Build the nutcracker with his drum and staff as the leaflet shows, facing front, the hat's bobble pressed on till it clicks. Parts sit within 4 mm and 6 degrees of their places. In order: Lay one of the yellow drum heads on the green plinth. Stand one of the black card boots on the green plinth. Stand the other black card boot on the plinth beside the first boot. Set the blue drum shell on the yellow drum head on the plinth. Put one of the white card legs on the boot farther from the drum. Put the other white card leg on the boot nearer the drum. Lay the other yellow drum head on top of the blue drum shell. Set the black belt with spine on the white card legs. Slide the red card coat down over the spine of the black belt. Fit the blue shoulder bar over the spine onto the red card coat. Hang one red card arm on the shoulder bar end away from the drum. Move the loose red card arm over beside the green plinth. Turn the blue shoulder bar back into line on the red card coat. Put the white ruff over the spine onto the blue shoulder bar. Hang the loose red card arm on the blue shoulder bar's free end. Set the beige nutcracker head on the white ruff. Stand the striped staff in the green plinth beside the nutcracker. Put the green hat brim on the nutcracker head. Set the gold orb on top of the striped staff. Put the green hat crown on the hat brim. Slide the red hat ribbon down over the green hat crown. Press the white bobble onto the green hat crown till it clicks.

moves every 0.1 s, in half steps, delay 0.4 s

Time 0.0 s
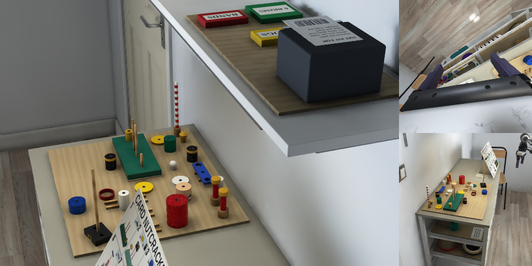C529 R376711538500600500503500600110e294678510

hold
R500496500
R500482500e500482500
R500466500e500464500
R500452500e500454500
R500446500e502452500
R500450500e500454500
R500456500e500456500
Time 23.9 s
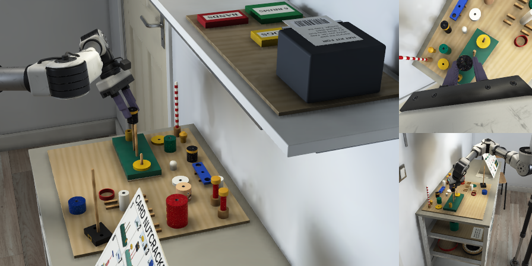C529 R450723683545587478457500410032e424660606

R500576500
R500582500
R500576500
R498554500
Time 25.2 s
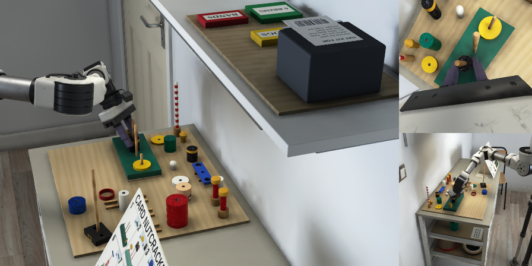C529 R450748684545587479457501410032e426673608

hold
R496486504
R492470505
R487466507
R488466505
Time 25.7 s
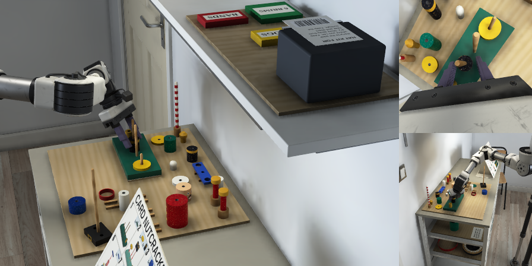C529 R450747684545587479457501410047e426673608

R496450506
R504436502
R512440501
R518452497
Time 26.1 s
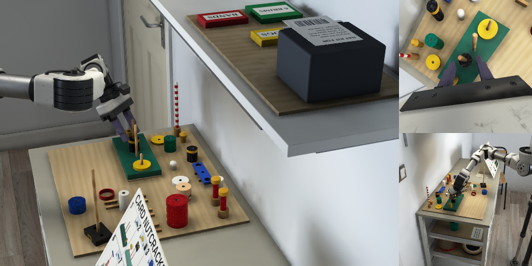C529 R447741685545587479457501410047e426669609

R524460496
R528466494
R528478496500492500500
R528488496500484500500
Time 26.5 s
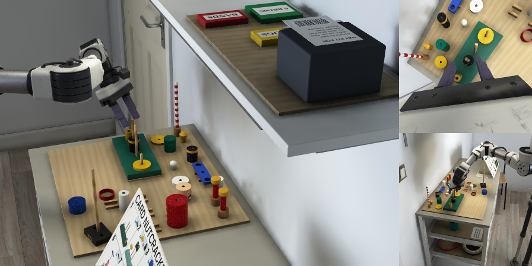C529 R450728685545587479457501410047e425663608

R534496496500474500500
R540502497500466500500
R542510497500462500500
R542514497500462500500
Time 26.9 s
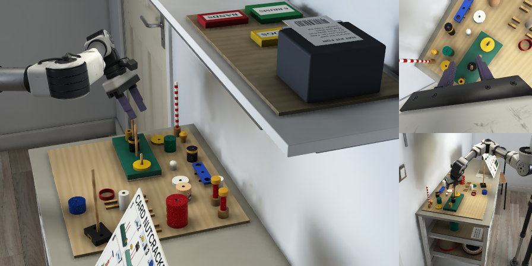C529 R455723684546587481460500408047e424661606

R540518497500462498500
R538522497500462498500
R538524497500462500500
R536524496500462500500
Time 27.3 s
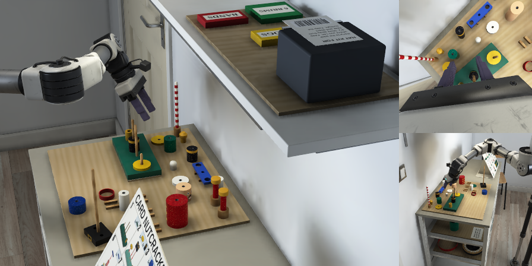C529 R465725684549587494488500401047e421661598

R534524496500462500500
R536522496500462500500
R536522498502460500500
R534524498502462500500
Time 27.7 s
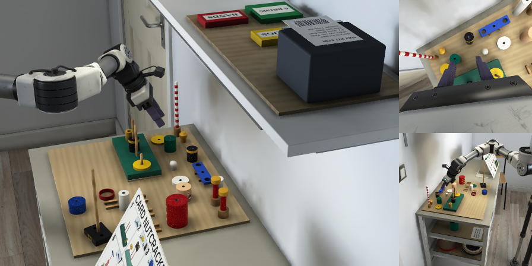C529 R472729683549587506513500401047e419663594

R530522496500466500500
R528520498500472500500
R536524494500484500500
R545528491500494500500
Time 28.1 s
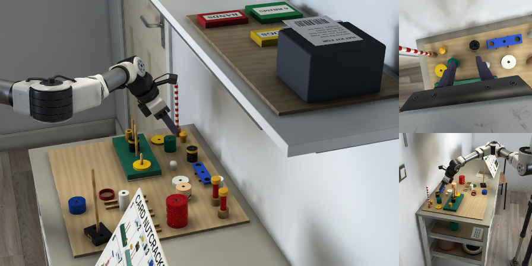C529 R480734683545587521541500409047e417667589

R543528491
R534522494
R520512495500500498500
hold
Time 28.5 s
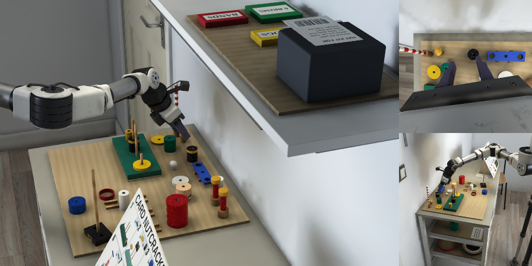C529 R487739682541587528556500417047e417671589

hold
hold
hold
R500510500
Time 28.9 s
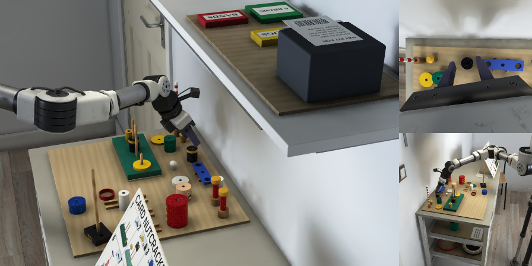C529 R494743681541587528556500417047e418675591

R500522500
R500536500
R500544500
R500538500
R500526500
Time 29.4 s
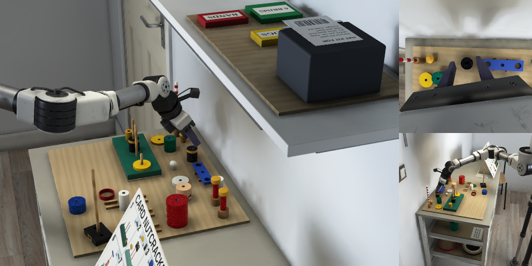C529 R493745681541587528556500417047e418676591

R500512498
hold
hold
R500500500500500500483
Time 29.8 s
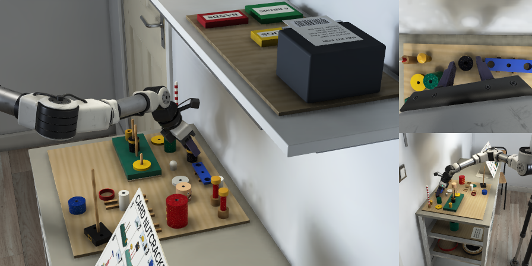C529 R494753681541587528556500417047e419680592

hold
hold
hold
hold
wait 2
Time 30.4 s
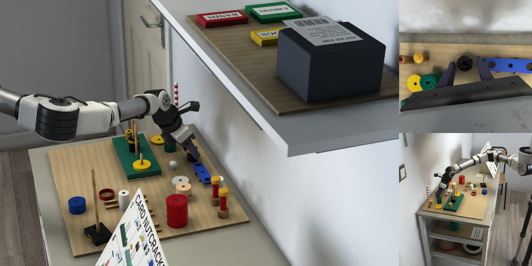C529 R493754681541586528556500417047e418681592

hold
R496486500
R490472499
R482466497500496500500
R474464498500492500500
R468462498500482500500
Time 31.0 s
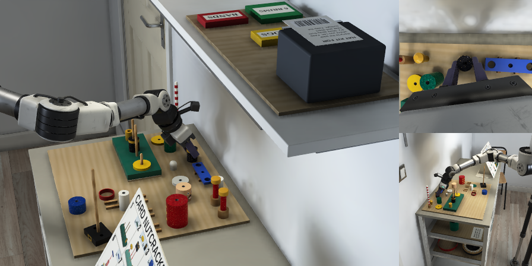C529 R493753681541587528556500417032e418680592

R464460498500470500500
R462456497500464500500
R460454497500464502500
R460454497500464502500
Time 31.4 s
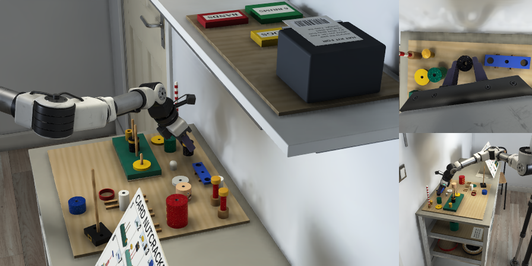C529 R489746680540586530560500420032e416675587

R458454497500462500500
R458454497500462500500
R458454495500462500500
R456456497500462502500
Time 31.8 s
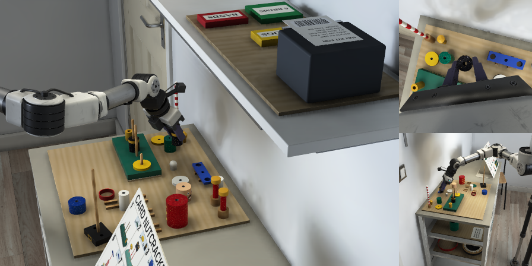C529 R481737679532587538576500435032e413672582

R454458497500462502500
R450462495500462500500
R446468492500464500500
R444480492500464500500
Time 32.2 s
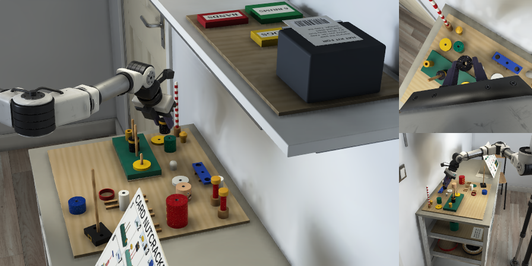C529 R472727678521587546591499459032e409669577

R446492492500466500500
R458504495500474502500
R472508496500484502500
R488506497500492500500
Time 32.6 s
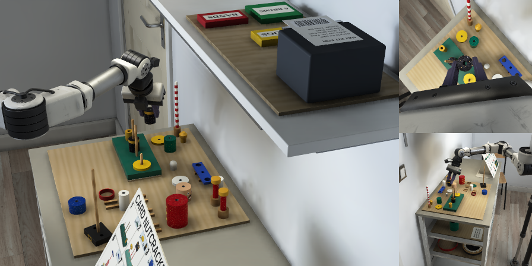C529 R460718677506587550599499490032e405669573

hold
hold
hold
hold
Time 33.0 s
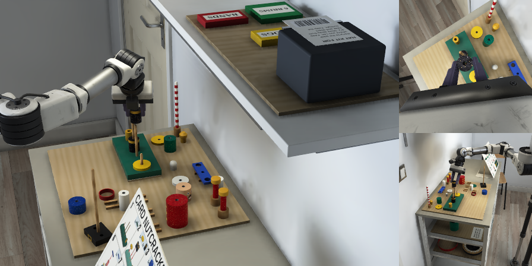C529 R452719676497587550600500506032e403671571

R500504502
R500510502
R500514502
R500516500
R500516500
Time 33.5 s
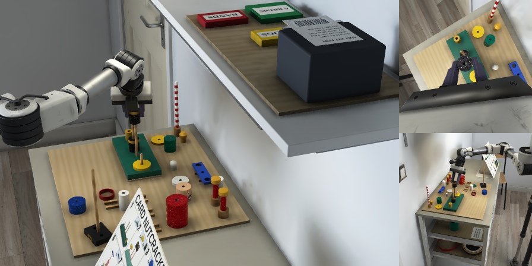C529 R452719676497587550600499507032e403671571

R500512500
R500506500
hold
hold
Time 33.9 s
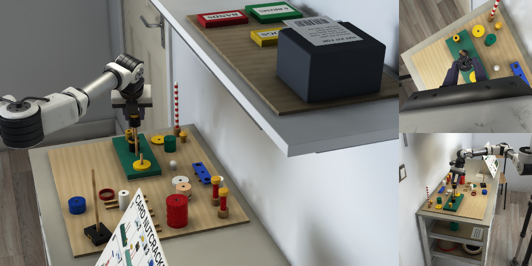C529 R452722676497587550600499507032e403672571

R500516500
R500534500
R500558500500500500497
R500578500
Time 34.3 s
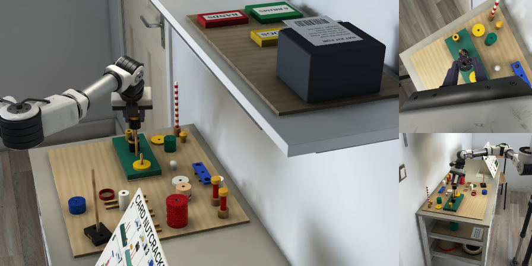C529 R452723676497587550600499507032e403673571

R500582500
R500576500
R500554500
R500532498
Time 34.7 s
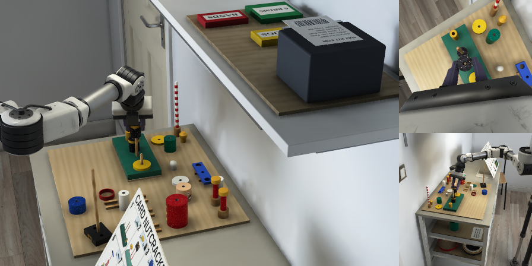C529 R452735676497587550600499507032e403679571

hold
R500504500
hold
hold
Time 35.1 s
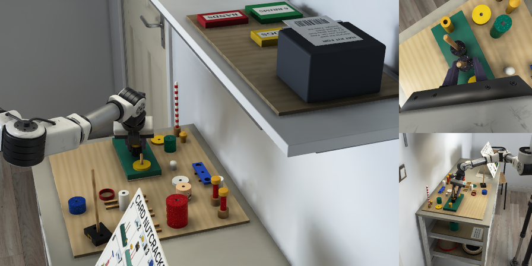C529 R452746676497587550600499507032e403685572

R500500500500500500515
hold
hold
hold
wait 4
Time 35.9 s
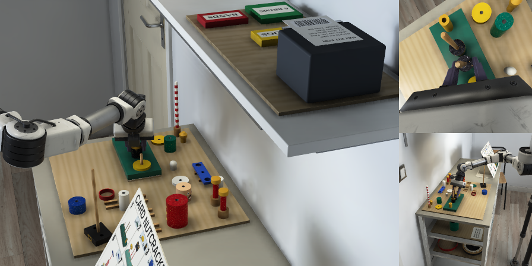C529 R452747676497587550600499507032e403685572

R500486494
R501472492
R500478494e502472498
Re506460500
Re508456503
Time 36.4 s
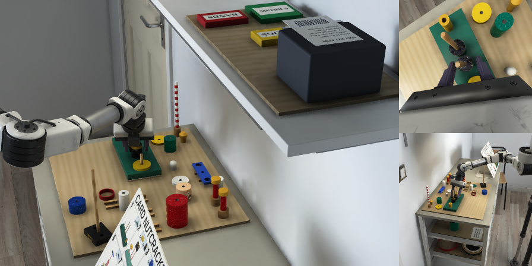C529 R452747676497587550600499507047e403685572

R500494496500500500513e504460500
R501480490
R497472478500502500500
R490468463500504500500
